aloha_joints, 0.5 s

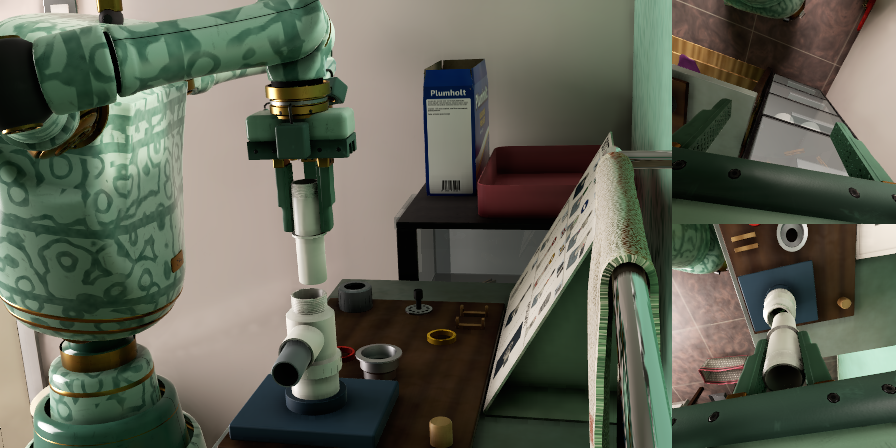R joints 137 71 -117 105 -117 117 -93, 453 -406 255, 1 0 -100, 100 -9 1, 31. L joints 104 53 -95 135 123 -105 115, 364 191 153, 0 0 -100, 0 100 0, 110. Torso joints 269. Base. Camera 634 -1375 514, -15 95 -26, 99 14 -6
[1.818, 0.923, -1.666, 2.361, 2.142, -1.827, 2.012, 1.00, 2.398, 1.247, -2.044, 1.830, -2.035, 2.035, -1.615, 0.28, 0.269, 0.000, 0.000, 0.000]

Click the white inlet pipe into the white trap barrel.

[1.819, 0.922, -1.666, 2.362, 2.142, -1.827, 2.013, 1.00, 2.386, 1.266, -2.044, 1.861, -2.037, 2.026, -1.595, 0.20, 0.269, 0.000, 0.000, 0.000]
